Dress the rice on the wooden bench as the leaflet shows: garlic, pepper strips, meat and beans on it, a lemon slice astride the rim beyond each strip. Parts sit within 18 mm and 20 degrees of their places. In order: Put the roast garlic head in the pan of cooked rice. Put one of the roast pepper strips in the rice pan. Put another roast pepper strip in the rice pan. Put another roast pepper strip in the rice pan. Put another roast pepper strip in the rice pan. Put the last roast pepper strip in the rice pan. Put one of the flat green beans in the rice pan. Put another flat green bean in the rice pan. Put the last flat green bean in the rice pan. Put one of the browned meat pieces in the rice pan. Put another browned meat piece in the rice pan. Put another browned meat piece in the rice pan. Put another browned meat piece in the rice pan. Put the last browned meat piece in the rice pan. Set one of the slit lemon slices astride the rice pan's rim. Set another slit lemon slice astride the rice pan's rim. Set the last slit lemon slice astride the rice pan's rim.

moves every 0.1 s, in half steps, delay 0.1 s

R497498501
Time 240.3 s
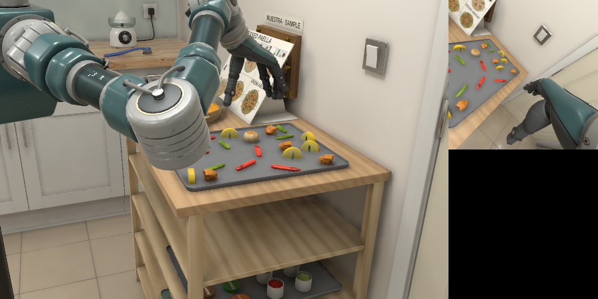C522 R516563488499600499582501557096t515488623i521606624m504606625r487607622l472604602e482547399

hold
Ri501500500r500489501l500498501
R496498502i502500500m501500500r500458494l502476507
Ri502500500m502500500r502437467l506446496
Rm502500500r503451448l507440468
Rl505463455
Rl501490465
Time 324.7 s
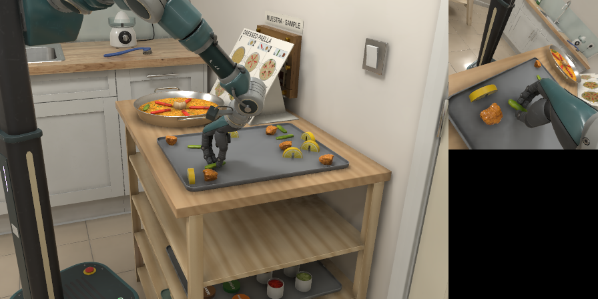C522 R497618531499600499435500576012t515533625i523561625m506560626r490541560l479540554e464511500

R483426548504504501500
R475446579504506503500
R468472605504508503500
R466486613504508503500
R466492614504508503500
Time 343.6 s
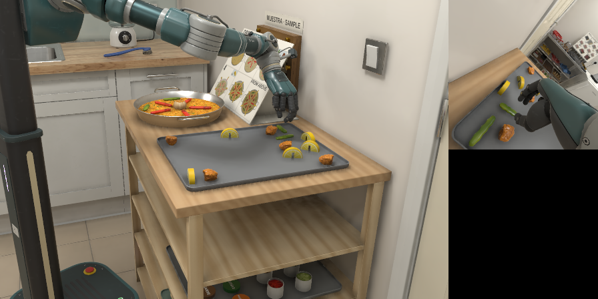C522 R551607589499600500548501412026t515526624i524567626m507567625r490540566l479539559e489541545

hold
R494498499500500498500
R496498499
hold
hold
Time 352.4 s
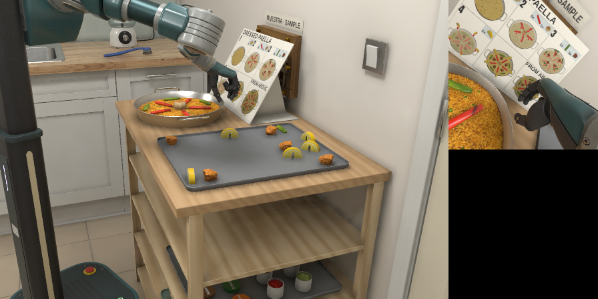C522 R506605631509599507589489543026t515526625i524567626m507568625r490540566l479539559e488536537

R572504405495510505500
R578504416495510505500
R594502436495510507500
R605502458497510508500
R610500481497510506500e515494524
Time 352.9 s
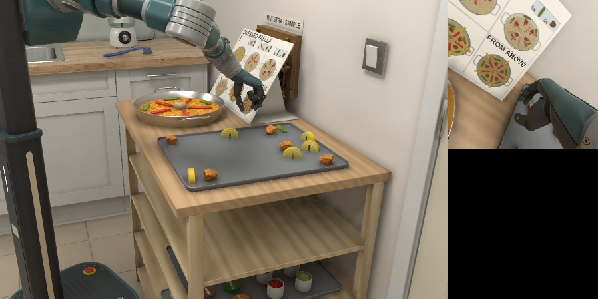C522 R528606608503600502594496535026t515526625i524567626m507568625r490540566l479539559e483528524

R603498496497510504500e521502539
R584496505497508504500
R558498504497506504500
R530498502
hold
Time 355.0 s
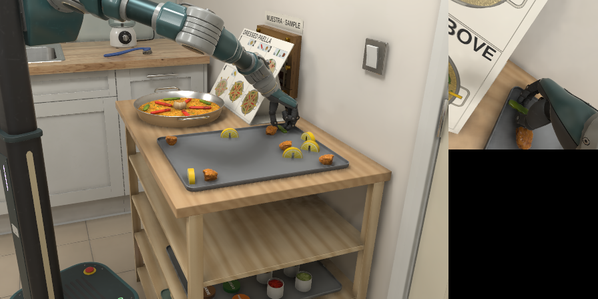C522 R551621607499600500596500528022t515528625i524565626m507566625r490540566l479539559e487536536

Rt500506500m500495500
Rt500504499m500499500
Rt500508498i499497499m500498499r500500497l500500498
hold
Ri499496499m499497499r500500497l500500497
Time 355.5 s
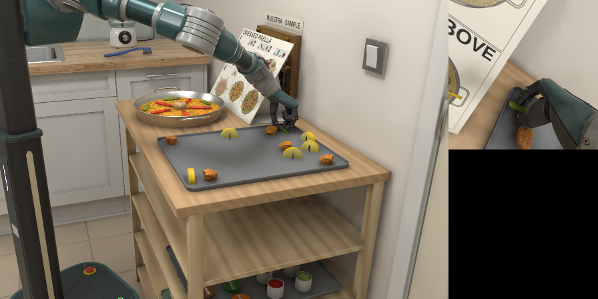C522 R551621607499600500596501528013t515532625i524560626m507561625r490540565l479540558e487536536

Rr500500497
Rr500500497l500500498
Rl500501498
hold
R496498499r499501498l500501498
R496482499
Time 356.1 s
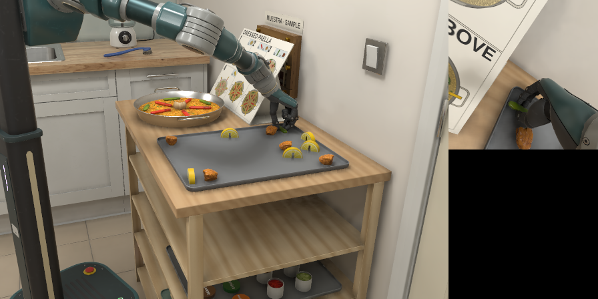C522 R551621607499600501596501529012t515532625i524559626m506560625r490540560l478540555e487536536

R496464499
R496446499500490500500
R490440501500478500500
R480444501500468500500
R467456504500462500500e492470471
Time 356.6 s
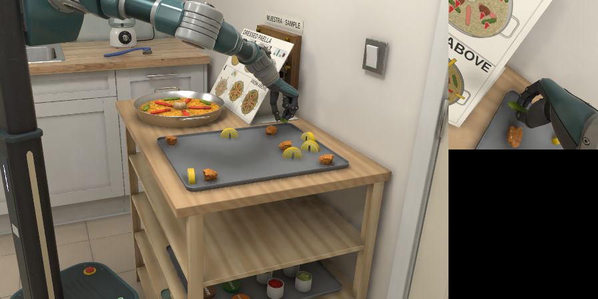C522 R549610607499600500592501540012t515533625i524559626m506560625r490541559l478541553e486531531

R459468504500458500500
R453478506500458500500
R449488505500460500500
R447492505502460500500
R447494505502458500500
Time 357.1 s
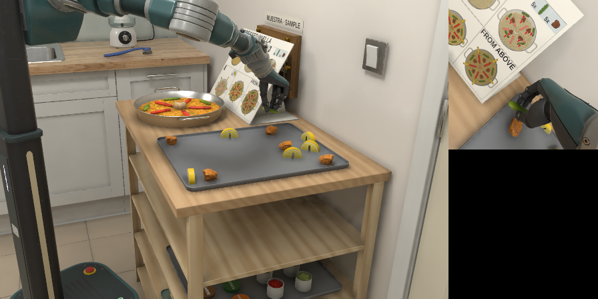C522 R540605608500600500574500567012t515533625i524559626m506560625r490541559l478541553e484526525

R447496507500458500500
R446498509500458500500
R446498511500460500500
R446496511500460500500
R447496515500458500500
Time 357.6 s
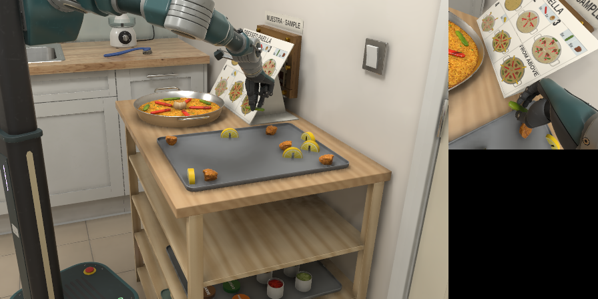C522 R527605610500600500547500588012t515533625i524559626m506560625r490541559l478541553e482524521

R451496520500458502500
R452496524500458502500
R452494526500458500500
R452494526500458500500
R454496526500458500500
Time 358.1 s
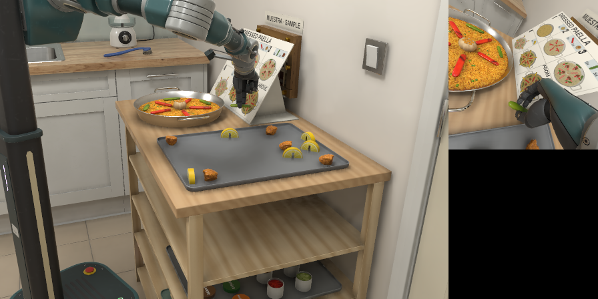C522 R516604615499600500512500599012t515533625i524559626m506560625r490541559l478541553e482525522

R454496528500460500500
R454498528500460500500e513506524
R454498528500460500500
R456498528500458500500
R454498528500458500500
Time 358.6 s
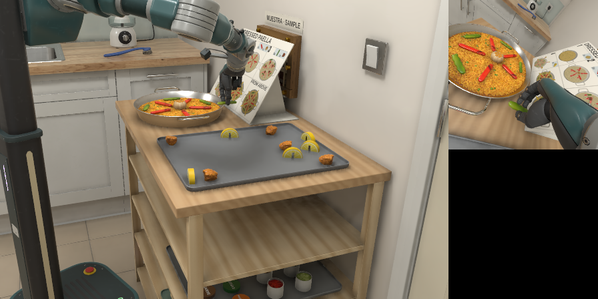C522 R505603622499600500477500597012t515533625i524559626m506560625r490541559l478541553e485527527

R454498526500458500500
R454498526500460500500
R454500526500460500500
R454504528500460500500
R458514525500460502500
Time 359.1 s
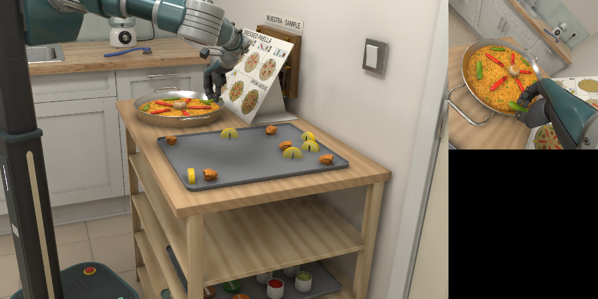C522 R494603628499600500444500583012t515533625i524559626m506560625r490541559l478541553e488530535

R467526520500460502500e512516546
R476540511500462500500
R487548506500468500500
R492548503500480500500
R496538501
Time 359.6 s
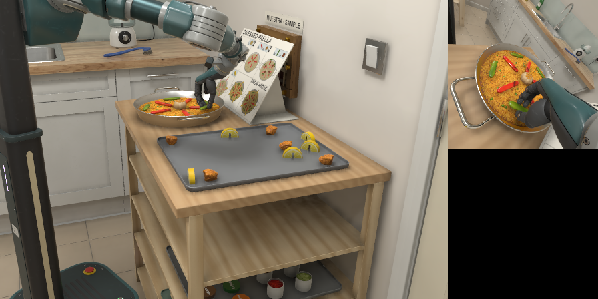C522 R488612632498600500421499562012t515533625i524559626m506560625r490541559l478541553e490535546

R496522499
Rt500504499m500498499
R498500500t500502500i500499500m500499500
R500498500t500499500i500501500m500501500
Rt500499500i500502500m500502500
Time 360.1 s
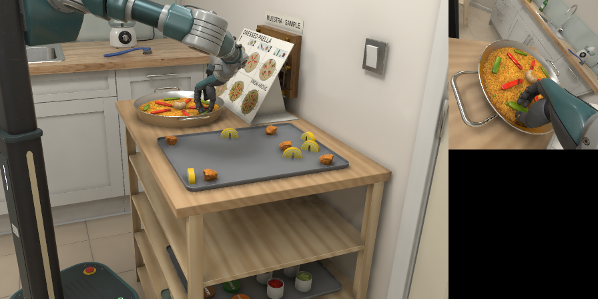C522 R488616632499600500420499561013t515532625i524559626m506560625r490541559l478541553e490538548

R498498500t500498500i500502500m500502500
Rt500498500i500503500m500503500
Rt500498500i500504500r500500501l500500501
Rm500501500r500500503l501498503
Rr500500504l501499504
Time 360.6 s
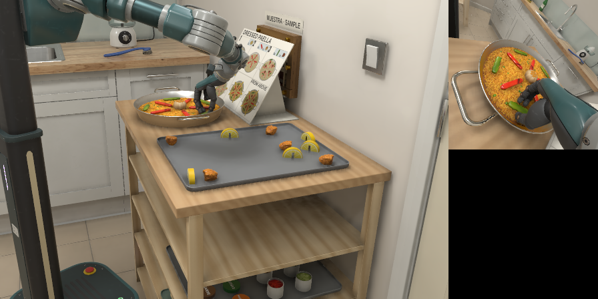C522 R488616632499600500420499561020t514529625i524564626m506564625r490541559l478541554e490538548

Rr500500504l500500503
Rt501500499r500500502l500500502
Rr500500502l500500502
Ri500499500r500500502l501499502
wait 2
R498480500
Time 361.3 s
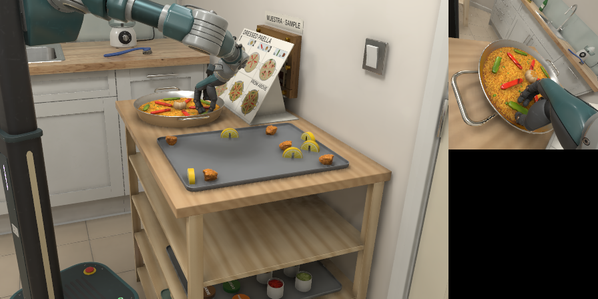C522 R488616632499600500420499561020t515529624i524564626m506564625r490541565l479539560e490538548

R499458496t500497500i500504499m500504500
R499438476500506498500t500492500i500509499m500509500
R499436447500510500500t500488500i500513500m500513500
R501454415500514500500
R503478393500516500500
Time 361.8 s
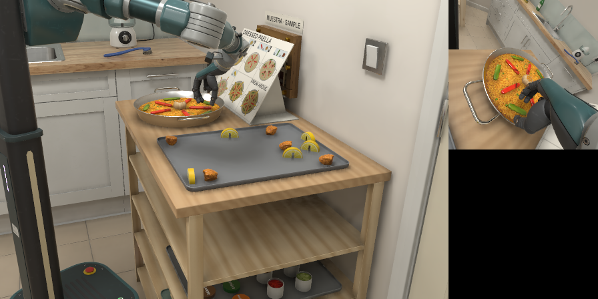C522 R489605625499600500423499564040t515520624i524575625m506575625r490541566l479539560e489533540

R502498383500518500500i500501500
R502500381500516500500
R502502383498516500500
R502502383498516500500
R502504383500516500500
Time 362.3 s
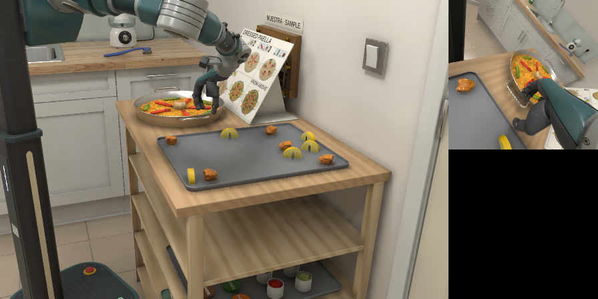C522 R490604593499600500435500576046t515516624i524577625m506578625r490541566l479539560e476521512

R502504381500516500500
R502502381500518500500
R502502381500518500500
R502502381498516500500e447462458
R504502381498516500500
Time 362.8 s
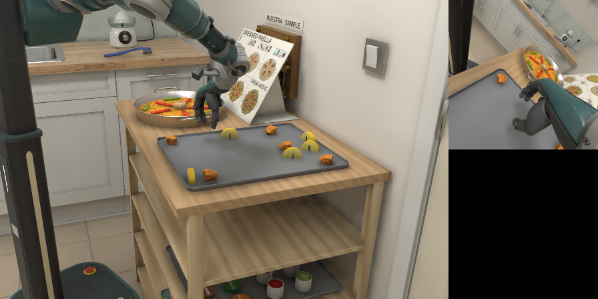C522 R492605563499600500447500585046t515516624i524577625m506578625r490541566l479539560e462509498

R504502383500516500500
R502504381500518502500
R502502383500518500500
R502502385498516500500
R503502389498516500500
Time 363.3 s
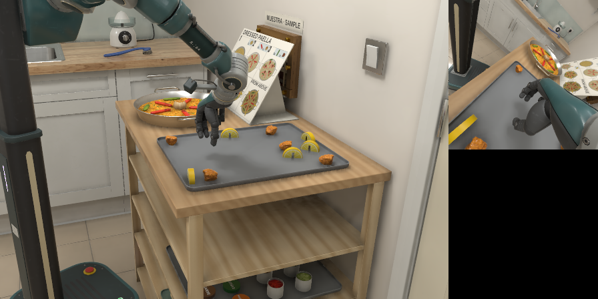C522 R493606536499600501459499591046t515516624i524577625m506578625r490541566l479539560e453503493

R504502398498514500500
R503500416500512500500
R500500439500508500500e489512492
R500500470
R499500490498502500500
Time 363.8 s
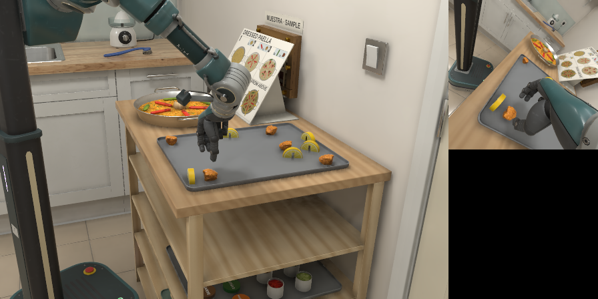C522 R494606515499600501468499595046t515516624i524577625m506578625r490541566l479539560e447502490

hold
hold
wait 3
R499500504
hold
hold
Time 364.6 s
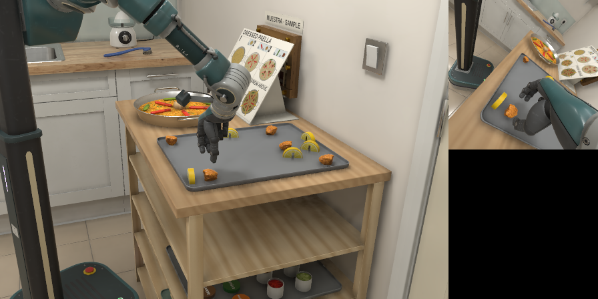C522 R494606514499600500469500595046t515516624i524577625m506578625r490541566l479539560e446503490

hold
R498518502e508520501
R498538502e512534502
R500550502
R500550502t500502500i500498500m500498500
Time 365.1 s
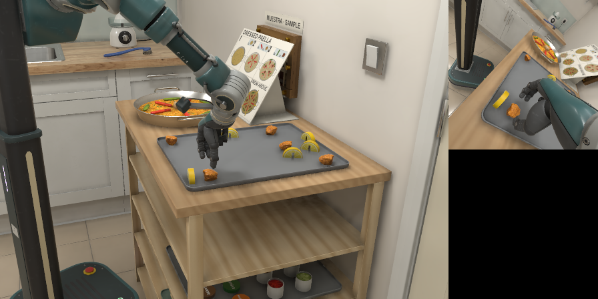C522 R494611514499600500469500595046t515516624i524577625m506578625r490541566l479539560e447506490

R498540502t500504500
R497526504t500502500
R497512504t500503500i500498500m500498500
Rt500499500i500499500m500499500
Ri500501500
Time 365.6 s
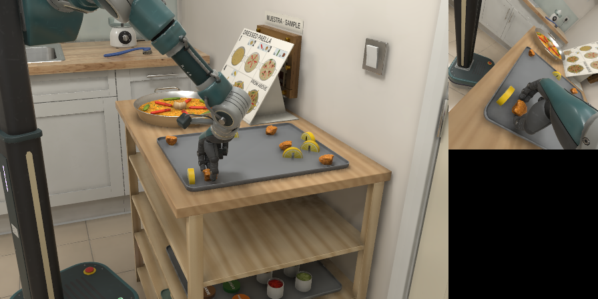C522 R494619515499600500469500595040t515520624i524575625m506575625r490541566l479539560e452510492

Rt500501500i500497500m500498500
Rt500504500i500495500m500495500
Ri500495500
Rt500504500i500495500m500495500
Rt500503500i500495500m500495500
Rt500503500i500495500m500495500
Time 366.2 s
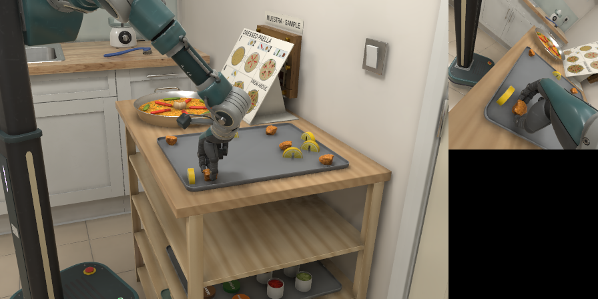C522 R494619515499600500469500595031t515523624i524569626m506569625r490541566l479539560e452510492

Rt500501500i500499500m501500500
Rt500506499i500498499m500499499r500500499l500500499
Rt500508499m500498499r500500497l501500497
Rt500508499i499496499m500496499
Rr500500497l501500497
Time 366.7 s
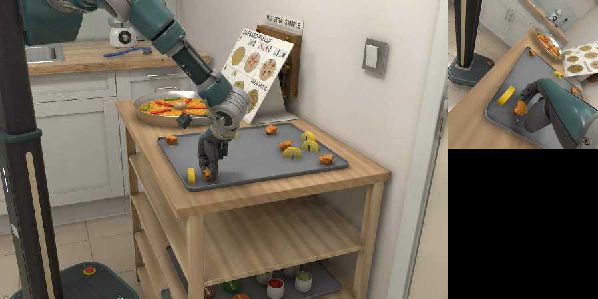C522 R494619514499600500469500595029t515523624i524567625m506568625r490541564l479539558e452510492

Rt501507499r500500497
Rl500500498
Rr500500497l500500498
R498490502
R498472502r500501498l500501498
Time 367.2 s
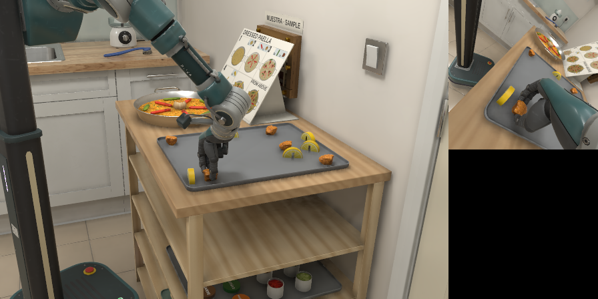C522 R494619515499600500469500595028t515524624i523567625m506567625r490540560l479539555e452510492

R496450514
R491434535500502500500
R485436565500504500500r500501499l500501499
R479456594500506500500
R476476614500506500500
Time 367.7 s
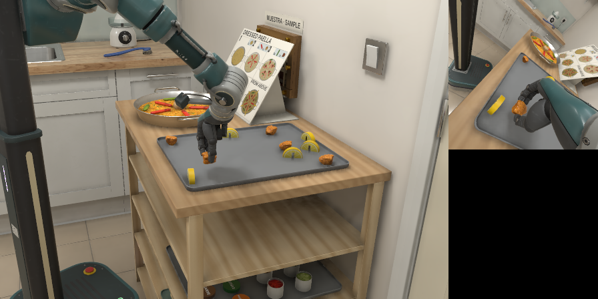C522 R493607521499600500470500595028t515524624i523567625m506567625r490541558l478540553e445504489

R476488620500506500500
R476490620500506500500
R472492619500506500500
R470490619500506500500
R466490618502506500500
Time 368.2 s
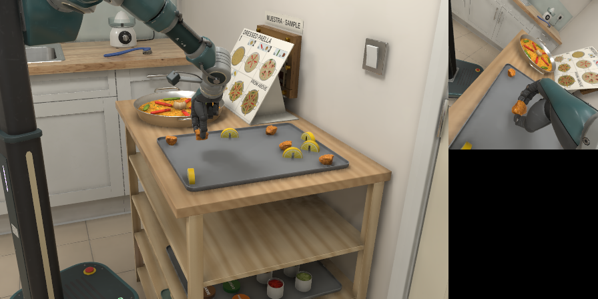C522 R487604549499600499475501597028t515524624i523567625m506567625r490542557l478541552e447502490

R464492618502506500500
R462492616500506500500
R462492616500508500500
R458492615500508500500
R456494615502508500500
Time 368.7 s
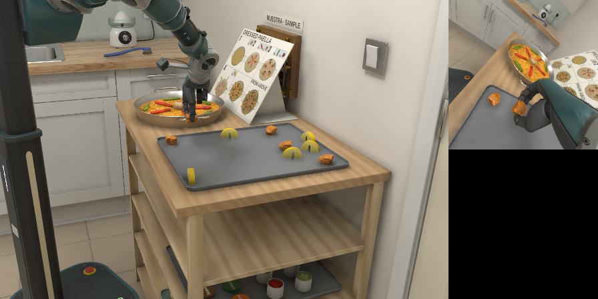C522 R478602578499600499480501598028t515524624i523567625m506567625r490542557l478541552e458505496

R454496615500506500500
R452498613500506500500
R450498612500508498500
R448498612502508498500
R444498611502508500500
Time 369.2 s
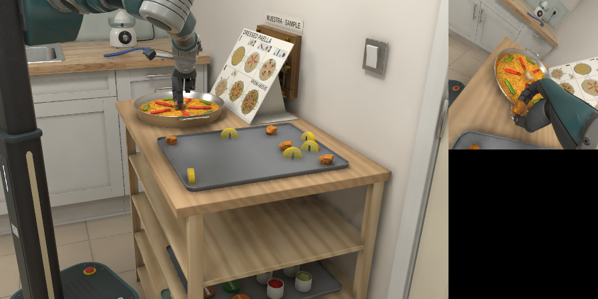C522 R466601609499600499485500599028t515524624i523567625m506567625r490542557l478541552e476524512

R443498607500508500500
R441498607500508500500
R441502607500506498500e533578610
R439508605502506500500
R445526589500506500500
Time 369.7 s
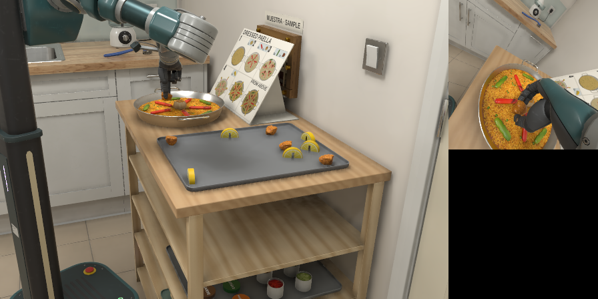C522 R453601633499600499490500600028t515524624i523567625m506567625r490542557l478541552e484541533

R459550567500506500500
R474562539
R488554514
R494534501
R498516500
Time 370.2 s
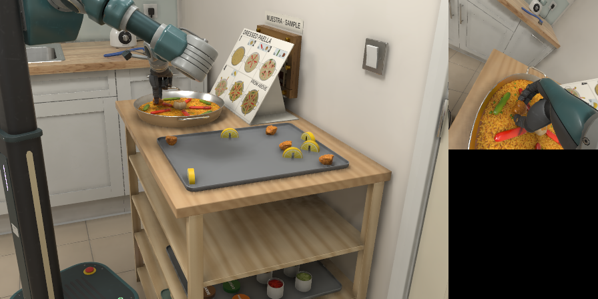C522 R445612648499600499494501600028t516524624i523567625m506567625r490542557l478541552e483556550

R498504500t500504499i500498499m500498499
Rt500501500i500499500m500499500
R496498497t500499500i500501500m500501500
Rt500498500i500502500m500502500
Rt500498500i500503500m500503500
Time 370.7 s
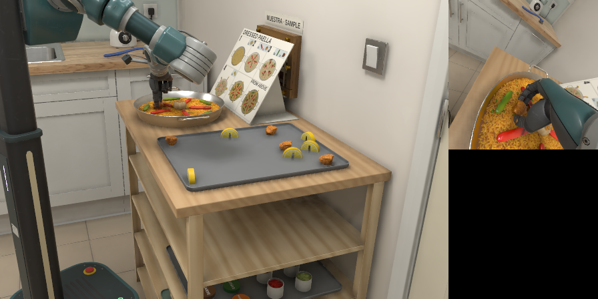C522 R445614648499600500494500600030t515522625i524567625m506568626r490542557l478541552e482556550

Rt500497500i500503500m500503500
Ri500505500m500505500r500500502l500499502
Rr500500504l500499504
Ri500503500r500499503l500499503
Rl501498503
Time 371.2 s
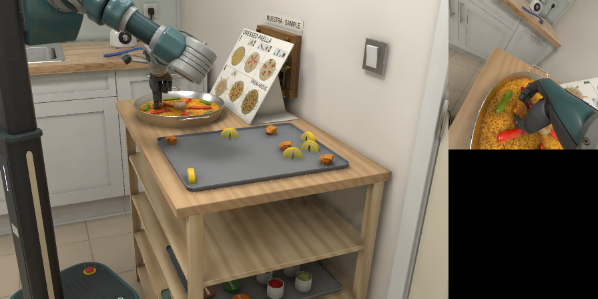C522 R444614648499600500494500600039t515519625i524573625m506574625r490542559l478540554e482556550

Rr500500502l501499503
Rr500500502
Rr500500502
Rr500500502l500500502
Rr500500502
hold
Rr500499501
Rr500499501
R496500497
hold
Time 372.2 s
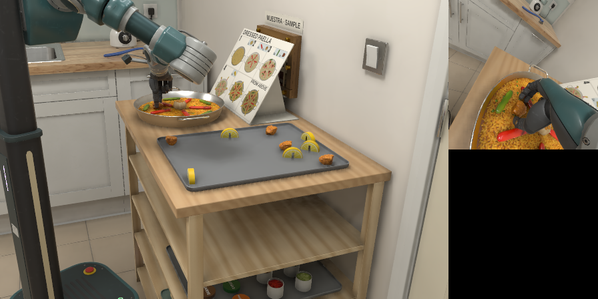C522 R445614648499600500494500600040t515519625i524574625m506575625r490540565l479539560e482556550

hold
hold
R498480502
R502460498t500498500i500503500m500502500
R525448481500502498500t500497500m500503500
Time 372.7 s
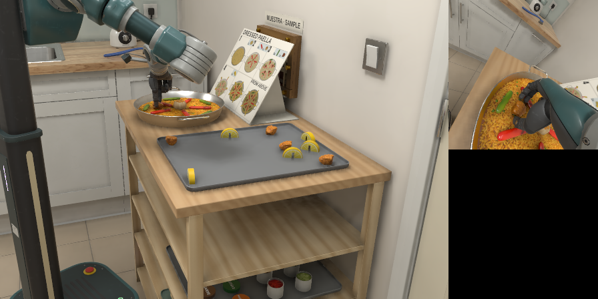C522 R445610648499600500494500600041t515519625i524575625m506575625r490540566l479539560e483555549

R548452458500504500500
R573470437500506500500t500499500
R586486429500506500500
R591500426
R593502426500504500500
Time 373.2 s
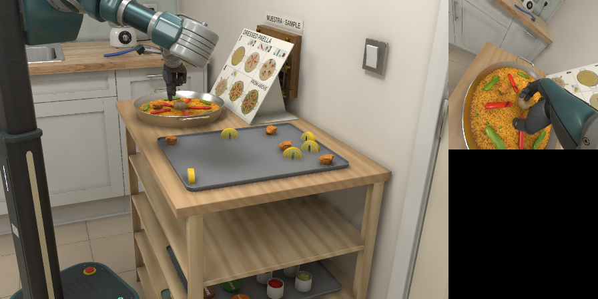C522 R460604635499600500498500600046t515516625i524577625m506577625r490540566l479539560e484543535

R593502426500506500500
R593502426500506500500
R591502426500506500500
R591502424498506500500
R591502424
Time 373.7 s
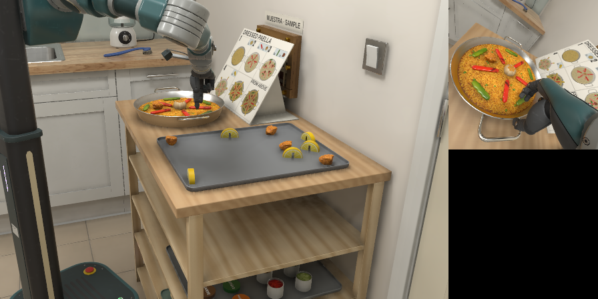C522 R484604616499600500502500600046t515516625i524577625m506577625r490540566l479539560e479528517

R591502426500504498500
R591502428500506498500
R591502426500506500500
R589502425500504500500
R591502426500504500500
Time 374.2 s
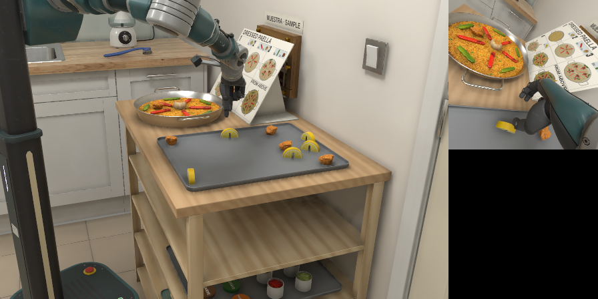C522 R508605597499600500507500600046t515516625i524577625m506577625r490540566l479539560e474521510

R589502427500506500500
R591502426500506500500
R591500426498504498500
R591500428498504498500
R586502431500506500500
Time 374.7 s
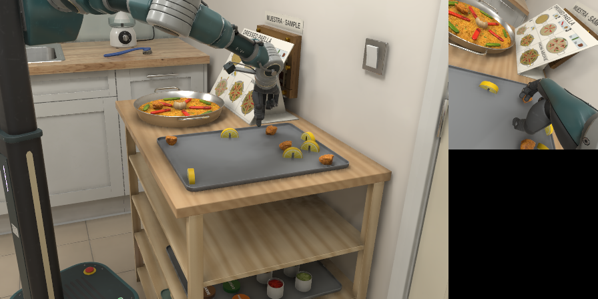C522 R532606579499600500511500599046t515516625i524577625m506577625r490540566l479539560e474521510

R580502432500506500500e522522529
R564500446
R548496462498502498500
R521500479
hold
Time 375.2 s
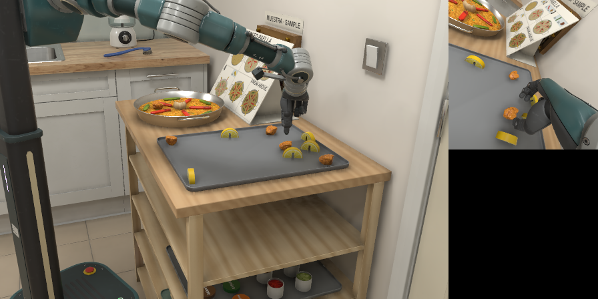C522 R549607565499600500515500599046t515516625i524577625m506577625r490540566l479539560e478526516

hold
hold
hold
R498516502
R496536501
R496552501
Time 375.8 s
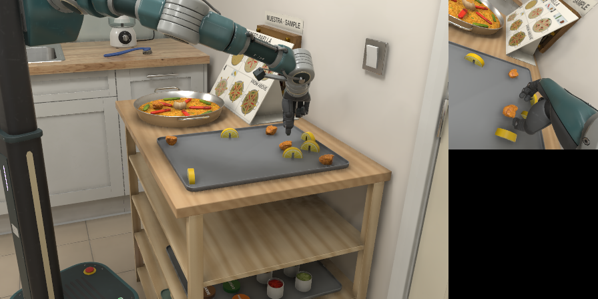C522 R550608565499600500515500599046t515516625i524577625m506577625r490540566l479539560e479526517

R496550501t500501500m500499500
R496540501t500506499i500498500m500497499r500500499l500501499
R496526501t500502500m500498500r500500501l500501500
R496512499t500504500i500498500m500498500r499500500
Rt500498500m500500501r500500501
